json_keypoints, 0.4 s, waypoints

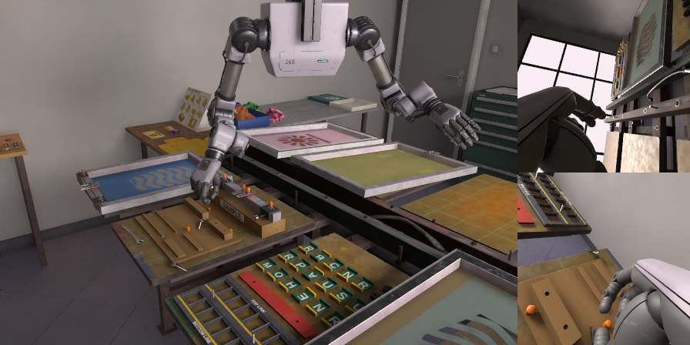R 327 -385 99, 0 1 -100, 77 -64 0, 7, tips 15 31 108, 22 62 109, 5 43 75, -11 40 66, -27 38 59. L 427 415 283, 42 53 -74, -90 36 -26, 96, tips 15 12 123, 26 -105 124, 5 -106 125, -16 -106 122, -40 -102 103. Base. Camera 1530 -434 668, -92 16 -36, 18 98 0
{"right": {"points": [327.1, -386.0, 219.3, 317.1, -376.7, 99.3, 337.7, -393.8, 99.2], "thumb": [15.4, 30.9, 108.2], "index": [22.3, 62.3, 109.4], "middle": [5.0, 43.1, 74.5], "ring": [-11.3, 39.9, 65.9], "little": [-27.0, 37.5, 59.4]}, "left": {"points": [376.5, 351.6, 371.1, 375.5, 435.7, 267.8, 479.4, 393.7, 297.7], "thumb": [15.0, 12.0, 123.1], "index": [25.9, -105.4, 124.4], "middle": [5.0, -106.2, 125.3], "ring": [-16.1, -106.3, 121.7], "little": [-39.7, -102.0, 103.2]}, "base": [0.0, 0.0, 0.000]}

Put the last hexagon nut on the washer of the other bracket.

{"right": {"points": [326.7, -388.1, 220.3, 316.9, -378.7, 100.3, 337.6, -395.8, 100.3], "thumb": [15.5, 30.2, 108.2], "index": [21.9, 62.8, 109.2], "middle": [5.0, 43.1, 74.6], "ring": [-11.4, 40.0, 65.5], "little": [-27.2, 37.5, 58.9]}, "left": {"points": [376.1, 350.0, 370.4, 374.9, 434.3, 267.1, 478.9, 392.4, 296.8]}, "base": [-6.1, 38.5, 0.072]}
